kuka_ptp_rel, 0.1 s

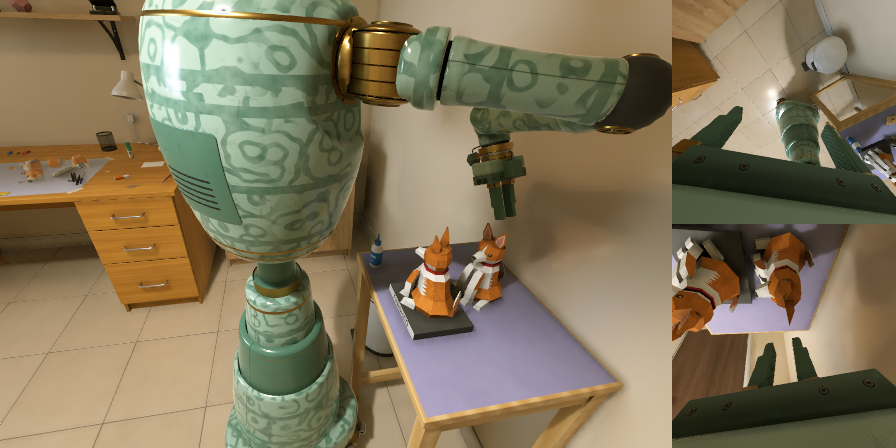R joints 87 76 -107 122 113 -124 31, 291 -442 263, -22 -43 -88, 88 -47 1, 24. L joints 65 41 -50 103 137 -152 114, 455 242 365, 0 0 -100, 0 -100 0, 110. Torso joints 479. Base. Camera -434 -483 606, 70 48 -53, 58 -81 3

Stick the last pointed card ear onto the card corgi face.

R: PTP_REL {A1 -0.28, A2 2.94, A3 0.03, A4 2.04, A5 -0.76, A6 -0.46, A7 -0.64}
R: GRIP(62.0)
L: PTP_REL {A1 -0.04, A2 -0.06, A3 0.06, A4 -0.16, A5 -0.05, A6 -0.04, A7 -0.11}
